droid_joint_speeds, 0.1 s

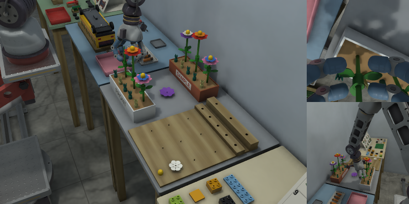R joints 27 26 127 -20 36 50, 618 -229 112, -19 -12 -97, 50 -87 1, 23, tips 18 -20 130, 18 19 131, -18 20 130, -18 -20 130. Torso joints 408. Base. Camera 286 -1161 734, 33 69 -64, 90 -43 0

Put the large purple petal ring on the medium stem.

[-0.16, -0.02, -0.19, 0.13, 0.23, 0.02, 0.71, 0.000, -0.031, 0.000, 0.000, 0.033, 0.000, 0.000, 0.031, 0.000, 0.000, -0.031, 0.000, 0.000, 0.000, 0.000, 0.00]
